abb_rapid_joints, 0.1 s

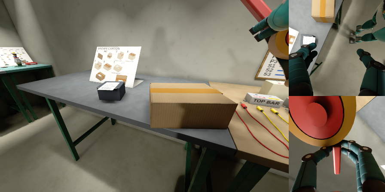R joints 41 47 -20 131 -17 -96 -76, 542 -333 319, 88 -46 -10, 27 67 -69, 16, tips 0 -17 145, 12 16 146, -12 16 146. L joints 130 89 -95 97 135 -87 37, 425 252 411, 5 -40 -92, -100 -1 -5, 104, tips 0 62 146, 12 -59 147, -12 -60 147. Torso joints 474. Base. Head 2 25. Camera 200 2 258, 90 3 -43, 3 -100 0
T_ROB_R: MoveAbsJ [40.5,47.5,-20.4,131.4,-16.9,-95.8,-76.3], vmax, fine, tool0;
T_ROB_R: g_MoveTo 15.7;
T_ROB_R: Set_thumb [0.0,-16.8,144.7];
T_ROB_R: Set_index [11.5,16.4,146.0];
T_ROB_R: Set_middle [-11.5,15.5,146.1];
T_ROB_L: MoveAbsJ [130.3,88.5,-94.6,96.9,135.3,-86.9,37.0], vmax, fine, tool0;
T_ROB_L: g_MoveTo 104.2;
T_ROB_L: Set_thumb [0.0,61.7,145.9];
T_ROB_L: Set_index [11.5,-59.5,146.9];
T_ROB_L: Set_middle [-11.5,-59.8,146.9];
Set_torso [473.7];
Set_base [0.0,0.0,0.0];
Set_head [1.6,25.4];

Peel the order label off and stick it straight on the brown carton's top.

T_ROB_R: MoveAbsJ [37.7,52.1,-12.7,129.3,-9.2,-95.0,-77.5], vmax, fine, tool0;
T_ROB_R: g_MoveTo 0.9;
T_ROB_R: Set_thumb [0.0,5.9,134.3];
T_ROB_R: Set_index [11.5,-5.2,136.4];
T_ROB_R: Set_middle [-11.5,-6.5,135.8];
T_ROB_L: g_MoveTo 104.3;
T_ROB_L: Set_thumb [0.0,60.8,145.7];
T_ROB_L: Set_index [11.5,-59.8,146.8];
T_ROB_L: Set_middle [-11.5,-60.6,146.9];
Set_base [0.1,-0.1,0.0];
